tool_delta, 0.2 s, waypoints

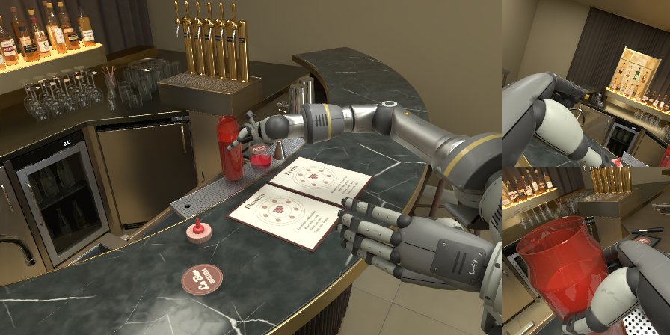R -91 546 1130, -82 56 6, 7 0 100, 68, tips 10 1 105, 17 83 106, 2 80 105, -11 78 102, -24 79 90. L 142 272 357, -22 32 92, 94 32 11, 81, tips 13 10 103, 18 -89 104, 3 -89 105, -11 -90 102, -24 -88 86. Camera 1786, -2 50 87, 100 5 0

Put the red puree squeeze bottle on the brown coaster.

R524495481501501499485t506540493i500486502m501487499r501497500l500501500 L500501498500500500500
